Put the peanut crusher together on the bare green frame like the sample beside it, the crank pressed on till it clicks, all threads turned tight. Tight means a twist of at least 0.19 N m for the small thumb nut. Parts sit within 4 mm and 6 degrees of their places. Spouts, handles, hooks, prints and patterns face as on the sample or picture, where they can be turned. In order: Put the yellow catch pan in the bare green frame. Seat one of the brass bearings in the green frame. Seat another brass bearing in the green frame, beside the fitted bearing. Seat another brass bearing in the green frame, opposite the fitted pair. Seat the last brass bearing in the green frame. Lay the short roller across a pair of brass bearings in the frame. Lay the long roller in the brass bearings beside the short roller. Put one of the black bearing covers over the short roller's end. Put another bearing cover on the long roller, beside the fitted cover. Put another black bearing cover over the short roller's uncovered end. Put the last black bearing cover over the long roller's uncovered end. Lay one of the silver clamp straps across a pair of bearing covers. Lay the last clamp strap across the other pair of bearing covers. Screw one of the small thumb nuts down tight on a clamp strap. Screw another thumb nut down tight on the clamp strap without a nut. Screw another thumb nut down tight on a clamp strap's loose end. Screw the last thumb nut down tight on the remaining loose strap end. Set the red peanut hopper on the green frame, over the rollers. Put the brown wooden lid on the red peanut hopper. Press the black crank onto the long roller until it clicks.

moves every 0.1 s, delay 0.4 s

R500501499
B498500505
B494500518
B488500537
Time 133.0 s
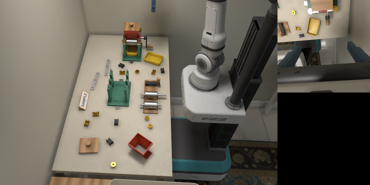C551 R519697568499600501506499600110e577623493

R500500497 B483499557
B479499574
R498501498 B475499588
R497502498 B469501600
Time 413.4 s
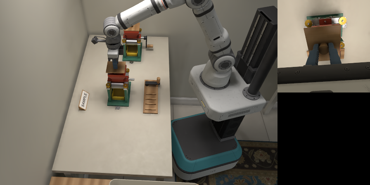C551 R470727480500600500506500600022e556634482

hold
hold
hold
R500505499
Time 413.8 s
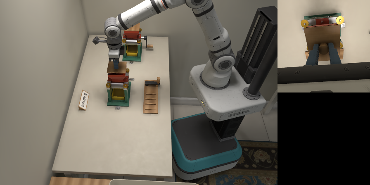C551 R470729481500600500506500600022e556634482

R500508498
R499508498
R499507498
R500507499
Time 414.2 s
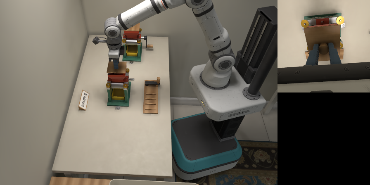C551 R470730481500600500506500600022e556634482

R500507499
hold
hold
R499503499500500500512
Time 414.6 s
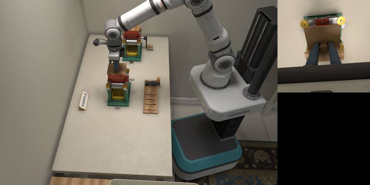C551 R470732481500600500506500600022e555634482

hold
hold
hold
R500501498
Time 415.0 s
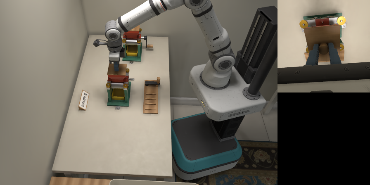C551 R470732481500600500506500600024e554634482

R499498498
R499493498
R499487499
R500483499
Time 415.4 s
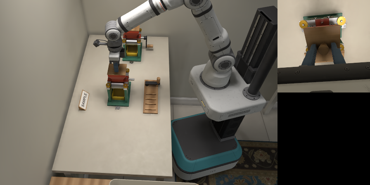C551 R470733481500600500506500600034e554634482

R499485498
R499490498
hold
hold
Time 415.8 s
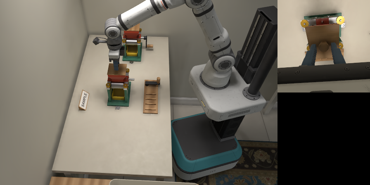C551 R470727481499600500506500600034e556633482

hold
B496500500
B486500500
R501500499 B473500500
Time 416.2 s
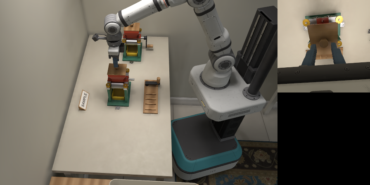C551 R470724481499600500506500600034e557633482

R503499499500500500500 B462500501
B456499503
R501501499 B456499503
B461499504
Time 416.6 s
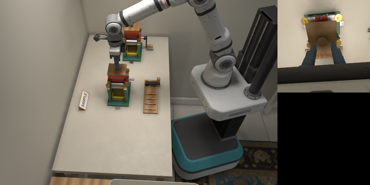C551 R475725483500600500506500600034e563633484

B471499504
B485499504
R498502498
hold
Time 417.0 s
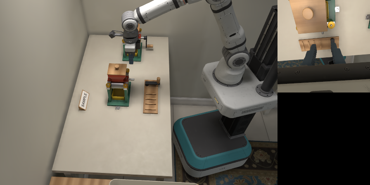C551 R493724487500600500506500600034e580633488

hold
hold
hold
hold
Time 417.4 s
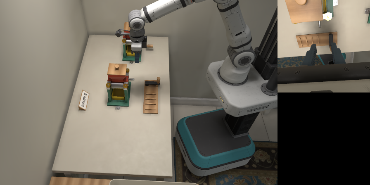C551 R496724488500600500506500600034e584633489

hold
R505504501500500499506 B500500500
R509510504500500498500
R515524507500500497500
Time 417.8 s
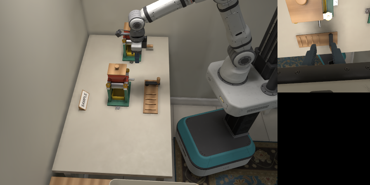C551 R497724488500600500506500600034e584633489

R519538510500500495500
R520552510500500493500
R520559510499500492500
R518562508499500493500
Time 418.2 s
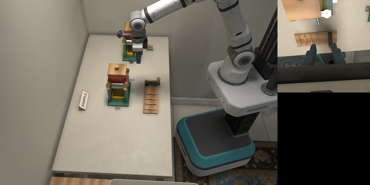C551 R500729490503600500506500600040e584633490

R514559506500500493500
R509549503500500494500
R505537501500500496500
R503523500500500498500
